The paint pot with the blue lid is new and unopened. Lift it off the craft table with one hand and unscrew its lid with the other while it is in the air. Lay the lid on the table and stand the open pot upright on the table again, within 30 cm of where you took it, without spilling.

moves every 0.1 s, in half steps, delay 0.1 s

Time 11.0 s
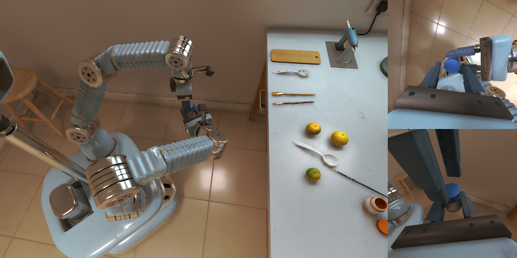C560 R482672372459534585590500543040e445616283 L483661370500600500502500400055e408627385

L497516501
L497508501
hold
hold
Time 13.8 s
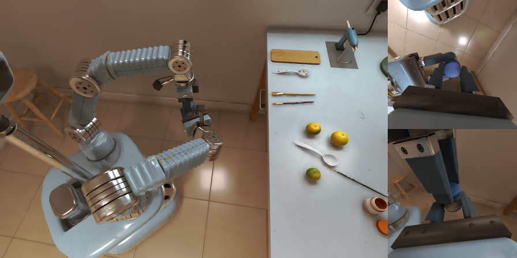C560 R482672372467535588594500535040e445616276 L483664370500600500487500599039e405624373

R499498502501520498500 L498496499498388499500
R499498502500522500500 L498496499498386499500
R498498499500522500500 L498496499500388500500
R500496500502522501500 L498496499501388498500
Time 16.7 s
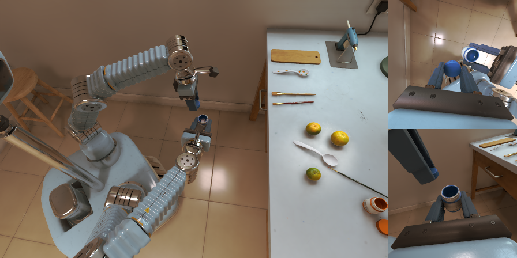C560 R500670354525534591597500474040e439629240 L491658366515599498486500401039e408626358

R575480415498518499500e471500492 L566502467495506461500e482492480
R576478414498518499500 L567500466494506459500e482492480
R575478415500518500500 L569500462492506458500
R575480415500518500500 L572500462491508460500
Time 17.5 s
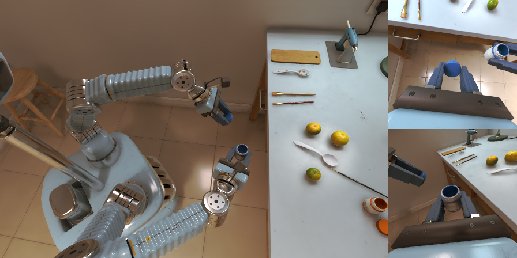C560 R531663319545535582588500452040e432628240 L521660350562577485476500403039e405626353

R575484415501518498500 L583502453491508467500
R576484414501518498500 L586502452491508470500
R575484415500518500500 L583500453492508473500
R575486415500518500500 L582504454492508476500
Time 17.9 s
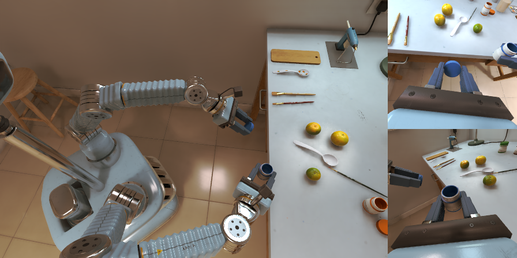C560 R547661301554534577582500442040e436627242 L538661341575562477471500404039e413631353

R574488413500518500500e546492536 L578506456493508478500
R569490416499516497500e549502521 L573508460494508481500
R556504432499514497500 L560510466495506487500
R540522452498510499500 L547512477495504489500
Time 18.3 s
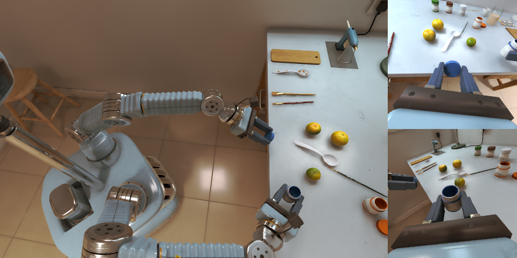C560 R562659284562534570575500434040e445625249 L554663332581551470466500406039e425642353

R522536474500506500500 L536516483497502493500
R507536493 L527516489
R497522501 L512510493
hold
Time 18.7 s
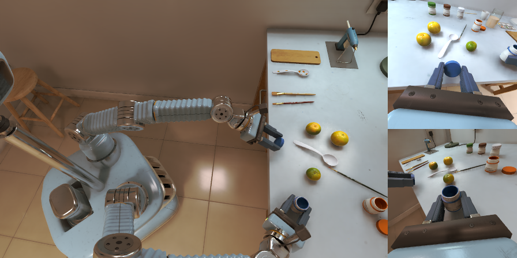C560 R566667280565534568572500431040e449630243 L561667329582547469465500406039e434653354

hold
L497496501
R497496501
hold
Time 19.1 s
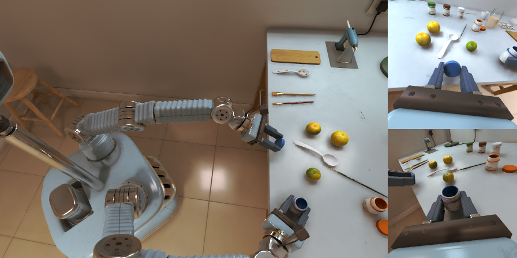C560 R566667280565534568572500431040e449630243 L562667328582547469465500406039e434654354

R497496501500500500509 L497502501500500500509
L497510501
L502514501
L506510499
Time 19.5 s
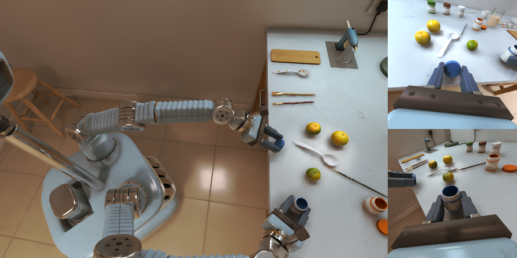C560 R566667280565534568572500431041e449630243 L562669328582547469465500406040e434654354

L509510497
L511512495
L508514496
L504512498
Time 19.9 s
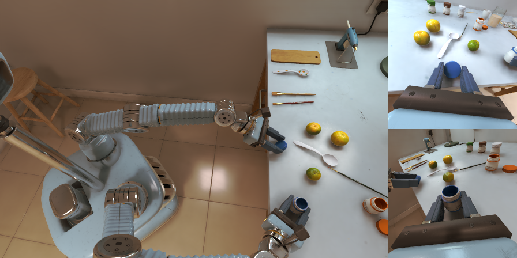C560 R566667280565534568572500431041e449630243 L564670328583546469465500406041e437658354

L498508499500500500516
L494506501
hold
L494500498501502503500
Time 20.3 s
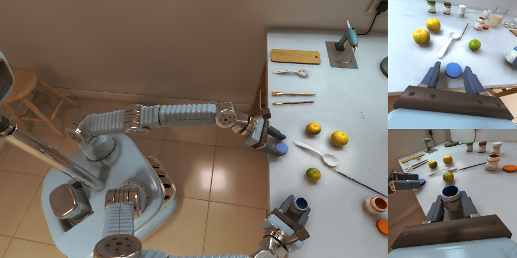C560 R566667280565534568572500431041e449630243 L565672328583546469465500406056e437659354

R497500501 L490494500
R496510502500502500500 L481484506
R494516501 L469470510500500500505
R496512499 L459458513
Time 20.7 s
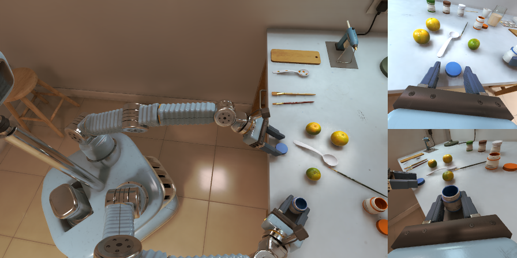C560 R566669280565534568572500431041e449631242 L563670328583547468464500407057e436657354

R497506498 L453452516500500500505
R497502501 L447446522
L445444521500500500504
R497500501500500500500 L452450518
